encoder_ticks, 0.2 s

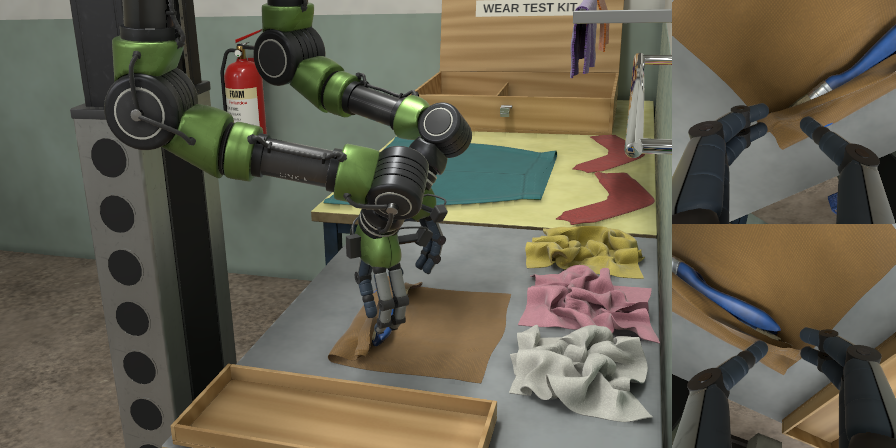R joints -10 -13 91 34 -100 57, 309 -121 861, 0 0 -100, 67 -74 0, 34, tips 0 -26 145, 12 25 146, -12 25 147. L joints -19 -11 89 36 -96 64, 310 75 860, -1 1 -100, -68 -73 0, 34, tips 0 26 146, 12 -25 147, -12 -25 147. Torso joints 824. Base. Camera 628 -1185 1405, -32 89 -34, 95 32 -5
1936,1902,3081,2429,906,2699,34,0,-26,145,12,25,146,-12,25,147,1833,1925,3060,2457,957,2779,34,0,26,146,12,-25,147,-12,-25,147,824,0,0,2048

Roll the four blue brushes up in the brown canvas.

1927,1854,3123,2475,996,2817,34,0,-27,145,12,25,146,-12,25,147,1816,1876,3103,2496,1062,2894,34,0,26,146,12,-25,147,-12,-25,147,824,0,0,2048
